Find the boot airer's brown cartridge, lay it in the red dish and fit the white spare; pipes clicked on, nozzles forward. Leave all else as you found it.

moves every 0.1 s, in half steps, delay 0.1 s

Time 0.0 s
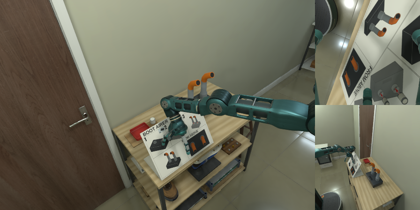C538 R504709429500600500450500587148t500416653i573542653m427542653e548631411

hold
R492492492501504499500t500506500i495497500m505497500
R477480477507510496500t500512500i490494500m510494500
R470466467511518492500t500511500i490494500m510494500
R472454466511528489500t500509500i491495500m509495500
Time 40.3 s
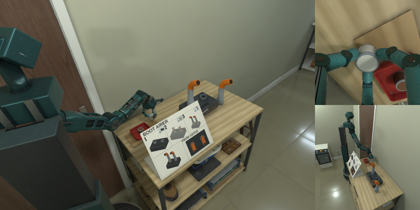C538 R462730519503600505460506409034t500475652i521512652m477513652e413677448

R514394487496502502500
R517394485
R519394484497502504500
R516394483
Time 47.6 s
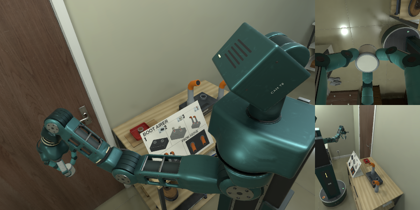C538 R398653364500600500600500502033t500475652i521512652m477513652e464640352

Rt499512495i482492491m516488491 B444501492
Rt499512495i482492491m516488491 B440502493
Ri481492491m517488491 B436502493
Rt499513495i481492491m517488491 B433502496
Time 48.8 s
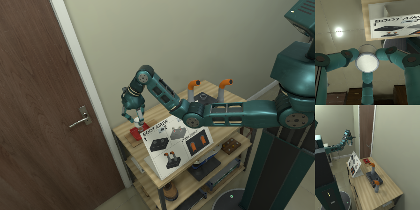C538 R463652424500600500600500500033t500475652i521512652m477513652e529640410

Rt499513495i481492491m517487491 B448501502
Rt499513495i481492491m517487491 B454501502
Rt499513495i481492491m517487491 B460501502
Rt499513495i481492491m517487491 B467501502
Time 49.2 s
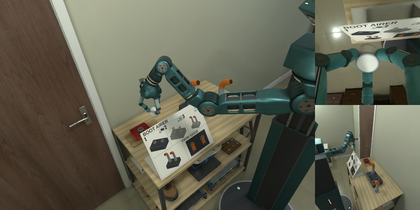C538 R480652439500600500600500500033t500475652i521512652m477513652e545640424

Rt499513495i481492491m517487491 B474501502
Rt499513495i481492491m517487491 B481501503
Rt499513495i481492491m517487491 B489501502
Rt499512495i482492491m516487491 B497501500
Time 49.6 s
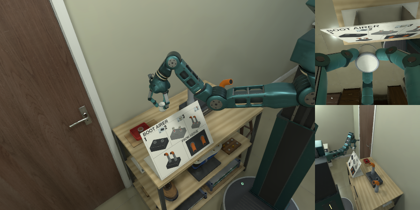C538 R488652445500600500600500500033t500475652i521512652m477513652e551640429

Rt499512495i482492491m516487492 B502501492
Rt499513495i482492491m517487491 B503501481
Rt499513495i481492491m517487491 B504501469
R502498506t499513495i481492491m517487491 B506500459
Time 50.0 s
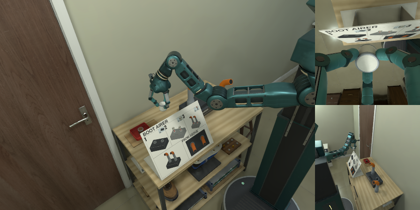C538 R488653448500600500600500497033t500475652i521512652m477513652e551640432

R504498506t499513495i481492491m517487491 B507500451
R502500502500502500500t499513495i482492491m517487491 B508500443
Rt499512495i482492491m516487491 B509500438
R498500500t499512495i482492491m516487491 B510500431
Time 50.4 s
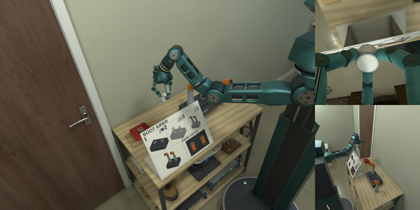C538 R493653470500600500598500481033t500475652i521512652m477513652e553640446

Rt499513495i482492491m517487491 B511500425
Rt499513495i481492491m517487491 B512500421
Rt499513495i481492491m517487491 B512500418
Rt499513495i481492491m517487491 B512500416
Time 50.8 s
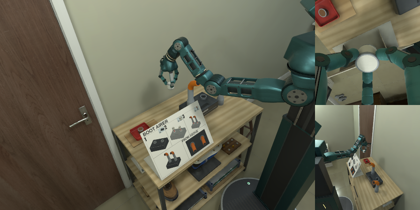C538 R504653500500600500592500460033t500475652i521512652m477513652e558640463

Rt499513495i482492491m517487491 B512500416
R502498499t499513495i482492492m516487492 B512500417
Rt499512495i482492492m516487492 B512500420
Rt499512495i482492492m516487492 B512500424
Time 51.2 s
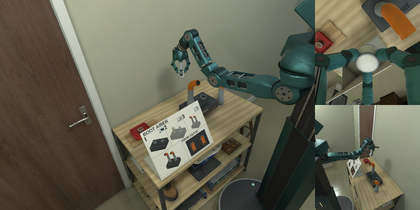C538 R524653529500600500580500440033t500475652i521512652m477513652e567640480

Rt499512495i482493491m517487491 B511500430
R499500498t499512495i482493491m517487491 B509500436
Rt499512495i482493491m517487491 B508500444
Rt499513495i482492491m517487491 B507500453
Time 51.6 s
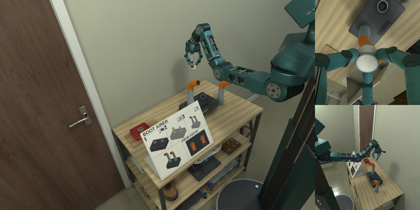C538 R545653548500600500566500425033t500475652i521512652m477513652e578640491

R500500497t499513495i482492491m517487491 B506500463
Rt499513495i481492491m517487491 B505500473
R497500498t499513495i482492492m517487491 B503500484
R497498498t499513495i482492492m517487491 B501500494
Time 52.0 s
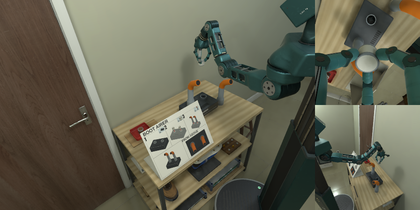C538 R557653556500600500559500419033t500475652i521512652m477513652e582640495

Rt499513495i482493492m517487491
Rt499512495i482493491m517487491
R500500500t499512495i482493492m516487492
Rt499512495i482493492m517487491
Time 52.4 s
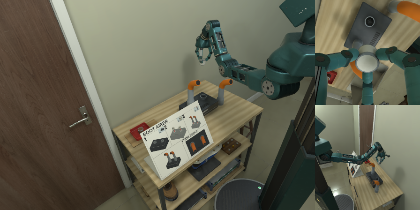C538 R558652556500600500558500418033t500475652i521512652m477513652e583640496

Rt499512495i482493492m517487491
Rt499512495i482493492m517487491
Rt499512495i482493492m517487491
Rt499512495i482493492m517487491
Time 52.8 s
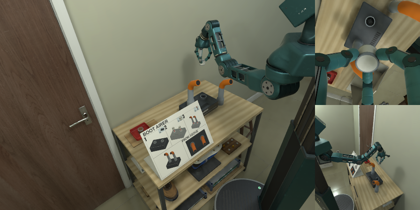C538 R558653556500600500558500419033t500475652i521512652m477513652e583640496

Rt499513495i482493492m517487491
R500504500t499513495i482493492m517486491
R502524501t499512495i482493492m517486491
R504548501500502500500t499512495i482493492m517487491
R508572503502504501500t499512495i482493492m516487491
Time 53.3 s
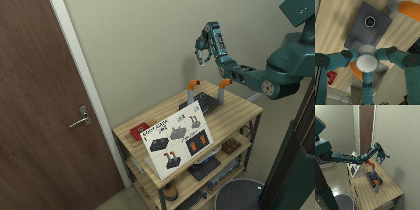C538 R558658556500600500557500418033t500475652i521512652m477513652e583644495

R509590504503506500500t499512495i482493492m517487491
R509598504503506500500t499512495i482493492m517486491
R508600503502506501500t499513495i482493492m517486491
R509600502502506501500t499513495i482493492m517486491
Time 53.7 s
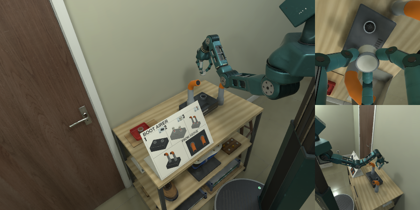C538 R560676557500600502554501416033t500475652i521512652m477513652e585655491

R510602503503504500500t499513495i482493492m517486491
R509602504503504500500t499512495i482493492m516487492
R508600503503506500500t499512495i482493492m516487492
R506594502t499512495i483493492m516487491
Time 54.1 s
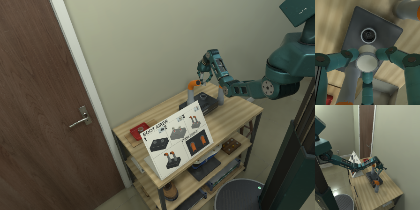C538 R562701558500600503550502414033t500475652i521512652m477513652e588669483

R504586501502502501500t499512495i483493492m517486491
R503566500t499512495i482493492m517486491
R501548498t499513495i482493492m517486491
R500534500t499513495i482493492m517486491
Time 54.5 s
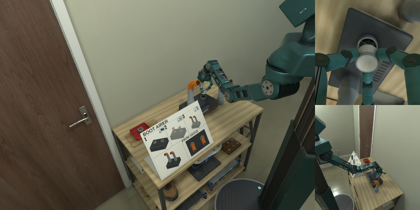C538 R563715559500600503550503413033t500475652i521512652m477513652e589674480

R500524500t499512495i482493492m517486491
R500512500t499512495i482493492m516487491
Rt499512495i483493492m516487491
Rt499512495i483493492m517486491
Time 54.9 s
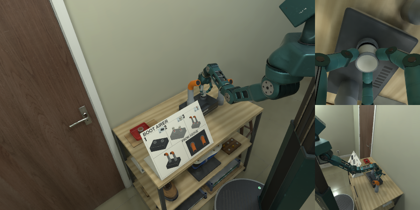C538 R563720559500600504550503413033t500475652i521512652m477513652e590675479

Rt499513495i482493492m517486491
Rt499513495i482493492m517486491
R498502499t499513495i482493492m517486491
R497506500t499513495i482493492m516487492
R497508500t499512495i482493492m516487492
R500508500t499512495i483493492m516487492
R500510500t499512495i483493492m516486491
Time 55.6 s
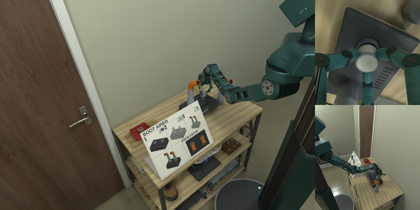C538 R562721559500600504550503413033t500475652i521512652m477513652e590675479

R500510500t499512495i483493492m517486491
R500510500t499512495i483493492m517486491
R501510498t499513495i482493492m517486491
R501510498t499513495i482493492m517486491
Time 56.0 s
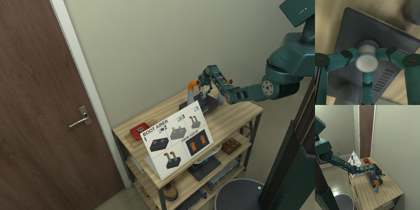C538 R562723559500600504550503413033t500475652i521512652m477513652e590675479

R500510500t499512495i482493492m517486491
R500510500t499512495i483493492m516487491
R500508500t499512495i483494492m516487491
Rt499512495i483494492m517486491
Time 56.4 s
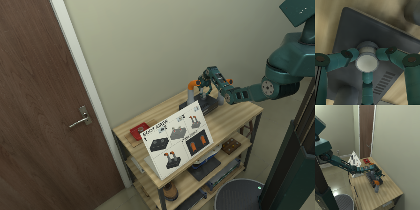C538 R563726559500600504550503413033t500475652i521512652m477513652e590676478

Rt499513495i482493492m517486491
Rt499513495i482493492m518486491
Rt499513495i482493492m517486491
Rt499509497i487495495m512490495
R500502500t500503499i496499499m504497499
Rt500499500i501500500m499500500
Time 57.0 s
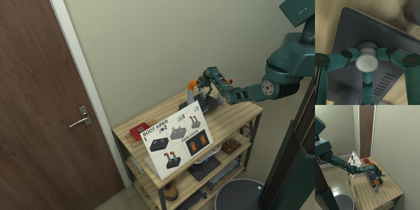C538 R563726559500600504550503413034t500475652i521512652m477513652e590676478

Rt500499500i501501500m499501500
Rt500498500i501501500m499501500
Rt500498500i502501500m498501500
R498498499t500493500i506504500m495503500
R498480499t500488500i511506500m490506500
R500458500t500485500i514508500m487508500
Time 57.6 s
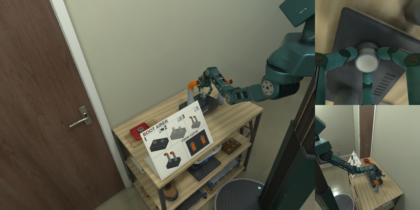C538 R562726559500600503550503413042t500471652i524514652m474515652e590676478

R503434500t500489500m490506500
R509420502
R520412503m498501500
R536412502500498500500
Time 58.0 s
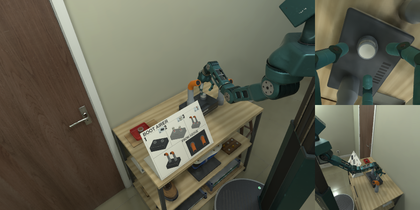C538 R564711559500600504550504413072t500456652i538522652m462522652e590673481

R554420500497494500500
R569430501496490499500
R578442503496490499500
R582450503496490499500
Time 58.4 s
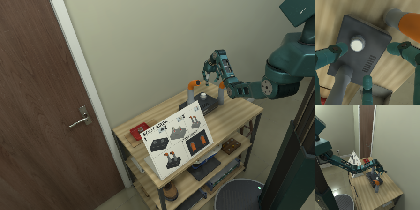C538 R574696559499600503553503415072t500456652i538522652m461522652e595669485

R580456502496490499500
R573462502498492499500
R553472502498494499500
R533482502
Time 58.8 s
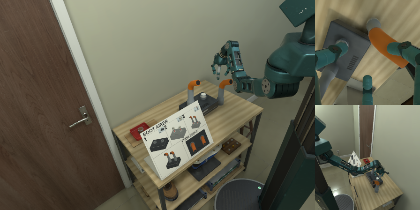C538 R592686560500600501559501419072t500456652i538522652m461522652e605664489

R514492501
hold
hold
R500504500
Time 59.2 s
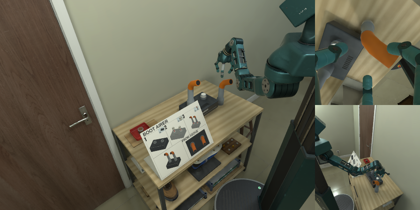C538 R596684560500600500560500420072t500456652i538522652m461522652e607663490

R500520500500498500500t500502500i497498500m503498500
R500542500t500508499i489494498m511494498
R500564500500498500500t500502500i497499500m503498500
R502578501500496500500t500510498i489494497m511494497
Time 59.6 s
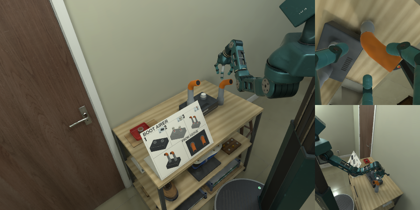C538 R596688560500600500561500421066t500458652i535520652m465520652e607665489

R502576501t500501501i500500501m500500501
R500566500t500504501i497498501m503498501
R500550500t500500501i500500501m500500501
R500534500t500514496i483490494m518490494
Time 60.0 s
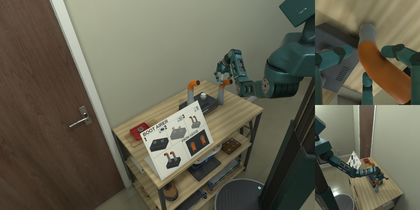C538 R596706560500600500562500422054t500464653i530517652m470517652e607672484

R500518497t500502500i499500500m501500500
Rt500507498i493496498m508495498
R500500500t500495502i506503502m494504502
Rt500500501i504502502m497502502
